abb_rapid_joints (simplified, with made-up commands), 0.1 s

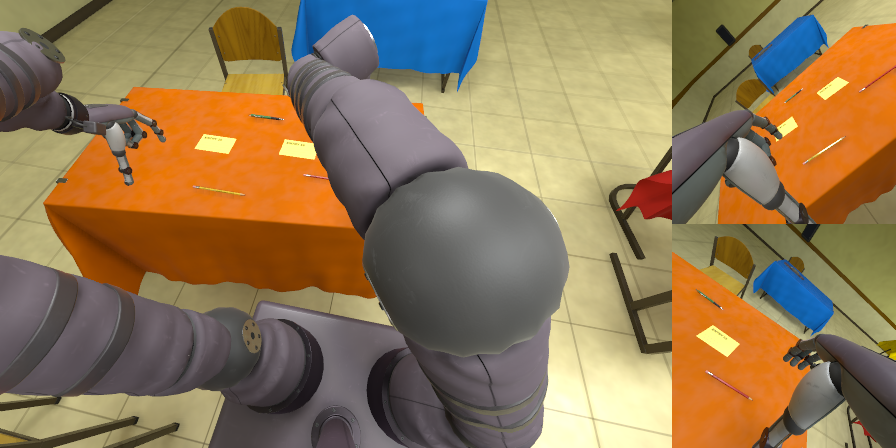R joints -85 43 -54 98 -7 37 43, 557 93 258, 0 0 -100, 100 0 0, 114, tips 15 -24 137, 21 109 141, 4 109 141, -13 110 136, -28 111 118. L joints 24 -12 -9 110 7 41 -45, 394 519 242, 0 0 -100, -100 0 0, 82, tips 15 25 137, 15 -109 141, 7 -35 80, -9 -32 71, -22 -31 66. Torso joints 417. Camera 38 15 696, 51 10 -86, 19 -98 0
T_ROB_R: MoveAbsJ [-85.3,43.3,-54.5,97.9,-7.2,36.8,43.3], v10, fine, tool0;
T_ROB_R: g_MoveTo 114.2;
T_ROB_R: Set_thumb [15.1,-24.4,137.4];
T_ROB_R: Set_index [21.1,109.2,140.6];
T_ROB_R: Set_middle [3.9,109.5,140.5];
T_ROB_R: Set_ring [-12.6,110.0,135.9];
T_ROB_R: Set_little [-28.1,111.1,118.2];
T_ROB_L: MoveAbsJ [24.5,-11.9,-9.3,110.1,7.0,40.9,-44.6], v10, fine, tool0;
T_ROB_L: g_MoveTo 82.0;
T_ROB_L: Set_thumb [15.2,24.8,137.3];
T_ROB_L: Set_index [15.1,-109.3,140.6];
T_ROB_L: Set_middle [6.6,-35.3,80.1];
T_ROB_L: Set_ring [-9.1,-32.1,70.8];
T_ROB_L: Set_little [-22.1,-30.7,65.5];
Set_torso [417.0];

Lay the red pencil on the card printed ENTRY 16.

T_ROB_R: MoveAbsJ [-86.1,42.0,-55.6,99.8,-7.6,36.1,42.8], v80, fine, tool0;
T_ROB_L: MoveAbsJ [24.4,-12.0,-7.7,111.6,5.9,39.4,-42.6], v80, fine, tool0;
T_ROB_L: g_MoveTo 64.4;
T_ROB_L: Set_thumb [15.2,11.8,139.2];
T_ROB_L: Set_index [15.1,-97.4,140.6];
T_ROB_L: Set_middle [6.6,-35.4,79.7];
T_ROB_L: Set_ring [-9.1,-32.2,70.3];
T_ROB_L: Set_little [-21.9,-31.2,62.3];
